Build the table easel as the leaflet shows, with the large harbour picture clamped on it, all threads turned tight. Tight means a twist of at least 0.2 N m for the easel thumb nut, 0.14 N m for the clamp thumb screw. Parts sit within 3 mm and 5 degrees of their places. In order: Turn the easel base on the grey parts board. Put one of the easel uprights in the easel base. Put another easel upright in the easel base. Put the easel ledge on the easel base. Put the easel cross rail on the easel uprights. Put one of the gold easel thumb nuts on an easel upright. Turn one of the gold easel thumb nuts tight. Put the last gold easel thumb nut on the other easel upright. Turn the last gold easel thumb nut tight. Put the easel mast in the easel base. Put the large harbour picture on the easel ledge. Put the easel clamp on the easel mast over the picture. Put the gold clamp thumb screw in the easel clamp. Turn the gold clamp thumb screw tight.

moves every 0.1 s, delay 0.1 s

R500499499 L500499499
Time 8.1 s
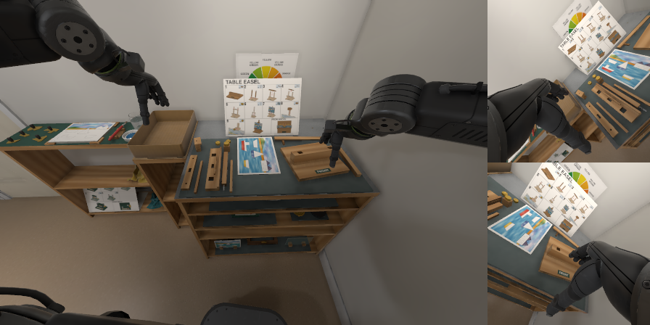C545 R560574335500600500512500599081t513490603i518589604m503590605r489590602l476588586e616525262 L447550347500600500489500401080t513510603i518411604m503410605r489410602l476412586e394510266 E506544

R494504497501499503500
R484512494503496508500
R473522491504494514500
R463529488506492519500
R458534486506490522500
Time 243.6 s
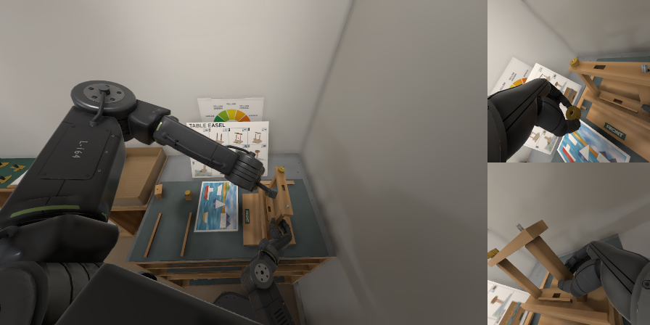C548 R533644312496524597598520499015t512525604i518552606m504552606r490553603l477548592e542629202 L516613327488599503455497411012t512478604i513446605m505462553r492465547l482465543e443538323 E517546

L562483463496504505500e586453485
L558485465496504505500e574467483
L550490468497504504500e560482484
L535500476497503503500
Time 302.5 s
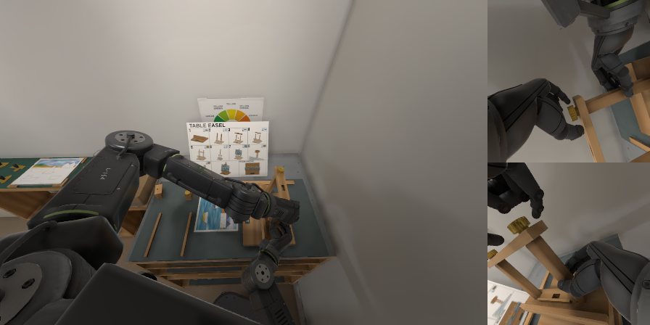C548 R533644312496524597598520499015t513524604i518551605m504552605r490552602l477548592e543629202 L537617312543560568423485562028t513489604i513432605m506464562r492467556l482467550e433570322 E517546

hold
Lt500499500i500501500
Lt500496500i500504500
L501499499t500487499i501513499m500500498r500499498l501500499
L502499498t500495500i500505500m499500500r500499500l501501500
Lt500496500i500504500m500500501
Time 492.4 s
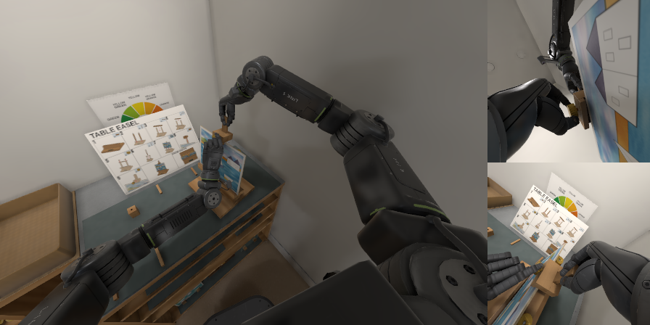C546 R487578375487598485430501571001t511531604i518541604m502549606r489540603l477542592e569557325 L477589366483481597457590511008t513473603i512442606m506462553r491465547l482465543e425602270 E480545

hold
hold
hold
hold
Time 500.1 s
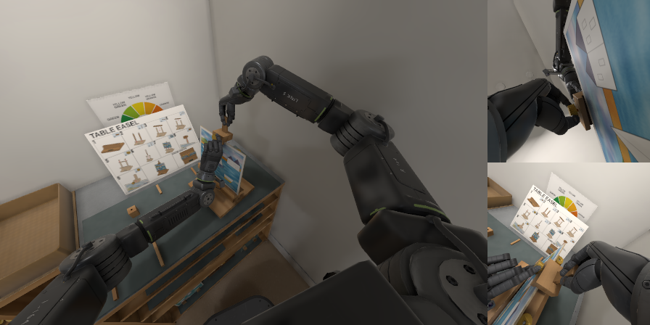C546 R487578375486598485430501571001t511531604i518542604m502549606r489540603l477542592e569557324 L477589365490468594448582523008t514473603i512442605m506463553r492465548l482466543e425601271 E480545

L501497498489496488500t499476490i506532486
Rt504519492i499492496m501492496r500501500 L501497498488496488500t499477491i505530487r499499500
Rt503509496i499500499m501498498r500508501l498507501 L500498498491497491500t500477491i505528488
Rt502491501i500515502m501511500r499521502l498518502 Lt500477491i504526489
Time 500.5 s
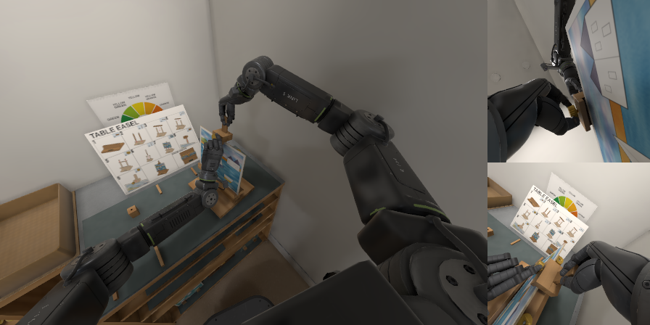C546 R487578375486598485430501571000t511532603i519541604m502549606r489540603l477542592e569557325 L477589366484479596456589512010t512476604i514444605m506462552r492465547l482465542e426604268 E480545

Rt501477501i499527502m501516500r500525501l499526501 Lt501477492i503525490
Rt501474501i500524501m502518499r500522499 Lt501478492i503524491
Rt500483500i500524499m502517499r501512498
Rt500493500i498518498m503515499r501506498l502506498 Li502523491
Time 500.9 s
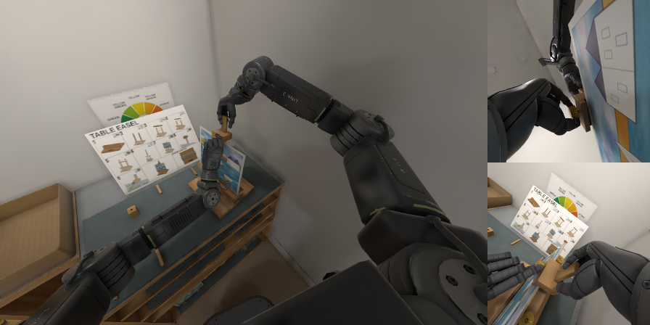C546 R487578375486598485430501571040t513511604i519564605m502565605r489567603l476568593e569557325 L477589366483482597459591509010t513476604i515444605m506462552r491464547l482465542e426604268 E480545

Ri498508499m501506499l501505498
Ri499498500m500499500
Ri500494501m499496501r500501500 Lt500479492
hold
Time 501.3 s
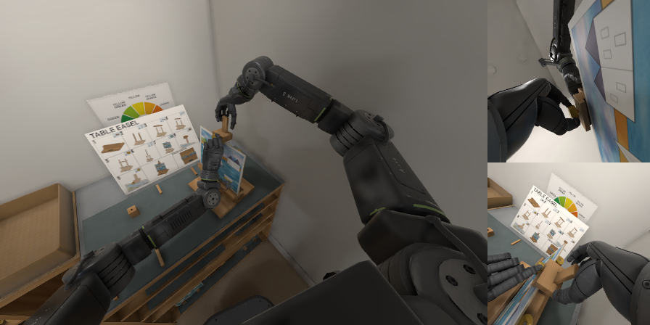C546 R487578375486598485430501571053t513508605i517573605m503572605r490571602l477573591e569557325 L477589366483482597459591509010t513476604i512444605m506462552r491464547l482465542e426604268 E480545

L499499498
hold
hold
R501490500e499491501 L499499497
R502480501e498483500 L499499496
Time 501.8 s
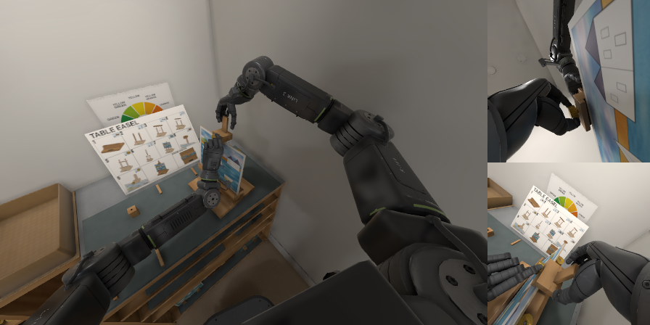C546 R487578375486598485430501571051t513508605i517571605m503571605r490571602l477573591e569557325 L477589365483482597459591509010t513476604i512444605m506462552r491464547l482465542e426604268 E480545

R503469503e497474500 L499498495e497498501
R504464503e497472499 L499498494
R504465503e494474500
R503471502e495477499 Lt500484495i503518494
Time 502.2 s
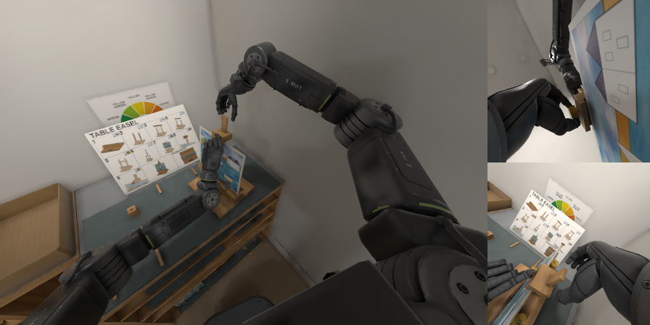C546 R489568377486598485430501571051t513508605i517571605m503571605r490571602l477573591e569548324 L477589364483482597459591509011t513476604i512444605m506462552r491464547l482465542e425604268 E480545

R502480501 Lt500494499i501506499
Lt500501500i500499500
Lt500501500
Lt500501500i500498500
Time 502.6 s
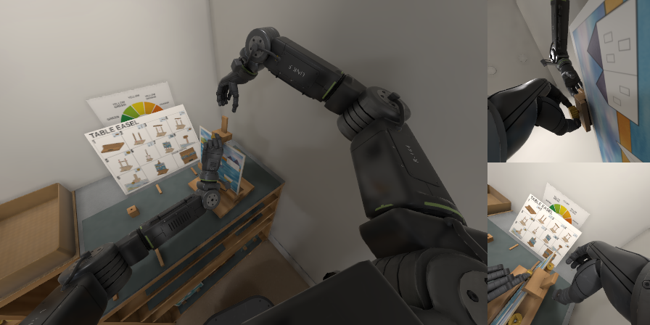C546 R489564377486598485430501571051t513508605i517571605m503571605r490571602l477573591e568544324 L477588364483482597459591509014t513479605i512442605m506462552r491464547l482465542e425604268 E480545

Lt500501500i500498500
Lt500506500i500494500m500500502r500501501l500501501
Lt499511500i500490500m500501505r500502503l501502502
Lt499509500i500493500r500501505l500501503
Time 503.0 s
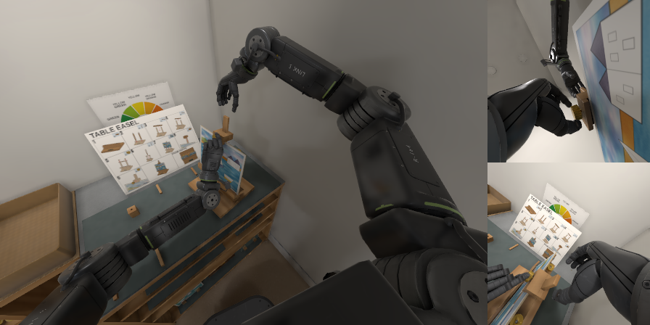C546 R489564377486598485430501571051t513508605i517571605m503571605r490571602l477573591e568544324 L477588364483482597459591509022t513484605i512436606m506463555r491465548l482466543e425604268 E480545

Lt500505500i500496500m500500505l500501503
Lm500500505r500500502l500501505
Lr500500502
Lm500500503l501500503
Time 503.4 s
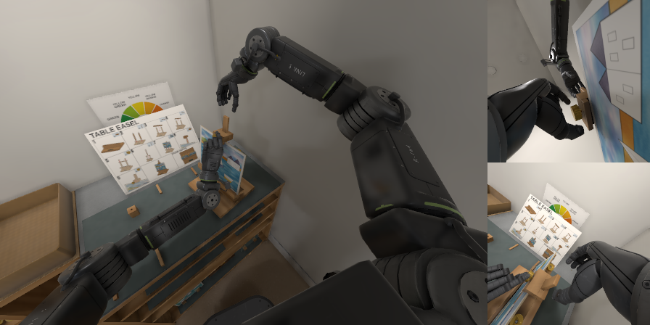C546 R489564377486598485430501571051t513508605i517571605m503571605r490571602l477573591e568544324 L477588364483482597459591509028t513489605i512433606m506463561r491466552l482467548e425604268 E480545

Lr500500502
Lr500500502
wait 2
R496486494e495489500 L496499487t500501500i500499500
R492473490e493479498 L492497476t500503500i500497500
R487458485e489466496 L484492465
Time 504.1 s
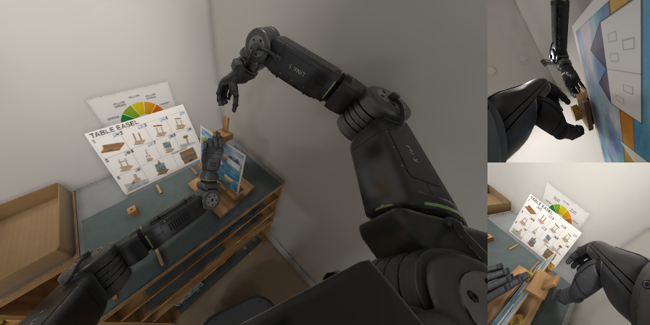C546 R489562377486598485430501571051t513508605i517571605m503571605r490571602l477573591e568542324 L477589363483482597459591509029t513489605i512432606m506463562r491466555l482467550e423605266 E480545

R484452482e486461494 L475483459
R485453483e485462493 L466475455
R488461486e486470494 L461469454
R493474491 L462470458
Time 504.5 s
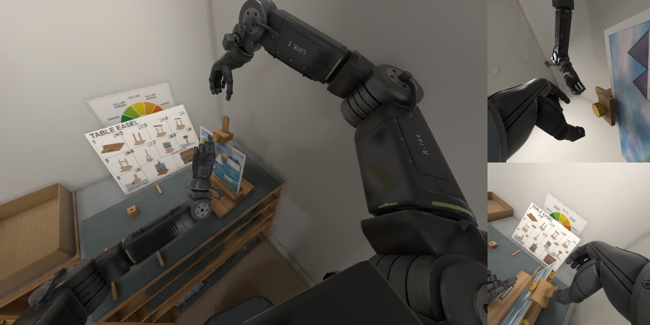C546 R485549373486598485430501571051t513508605i517571605m503571605r490571602l477573591e564531322 L469584351483483597459591509033t513492605i512430606m506463562r491466555l482467550e411605257 E480545

L468474466
L479483478
L489490488
hold
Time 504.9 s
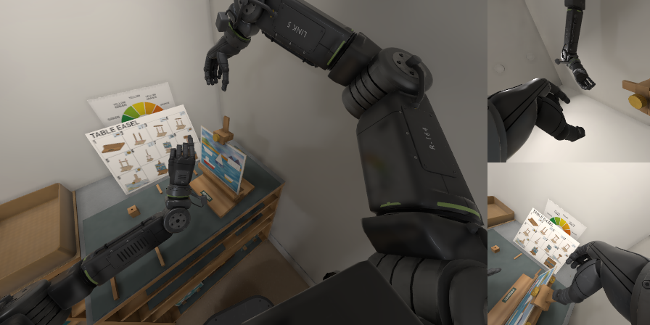C546 R483544371486598485430501571051t513508605i517571605m503571605r490571602l477573591e563529322 L460577342483483597459591509033t513492605i512430606m506463562r491466555l482467550e402603249 E480545

hold
hold
hold
hold
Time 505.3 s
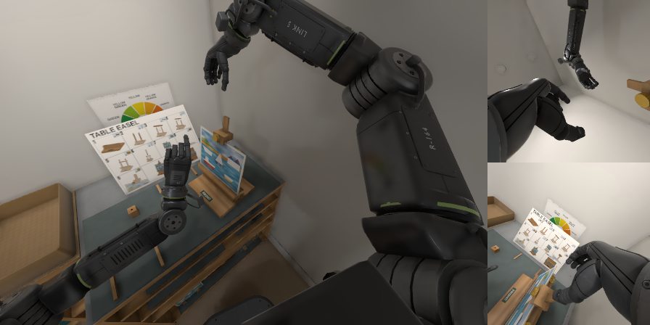C546 R483544371486598485430501571051t513508605i517571605m503571605r490571602l477573591e563529321 L459576341483482597459591509033t513492605i512430606m506463562r491466555l482467550e401603249 E480545

hold
hold
hold
hold
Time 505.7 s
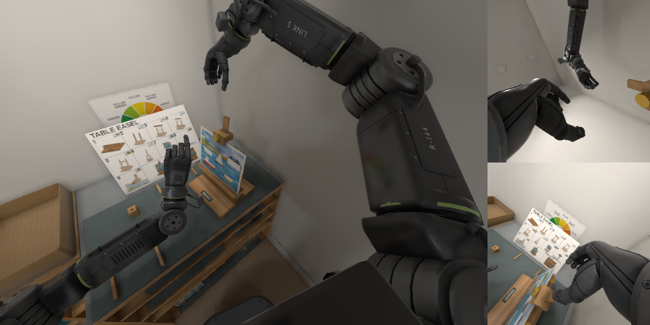C546 R483544371486598485430501571051t513508605i517571605m503571605r490571602l477573591e563529322 L459576341483482597459591509033t513492605i512430606m506463562r491466555l482467550e401603249 E480545

hold
hold
hold
hold
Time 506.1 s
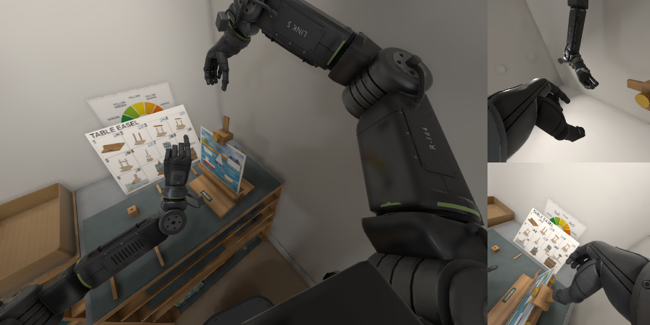C546 R483544371486598485430501571051t513508605i517571605m503571605r490571602l477573591e563529321 L459576341483482597459591509033t513492605i512430606m506463562r491466555l482467550e401603249 E480545

done
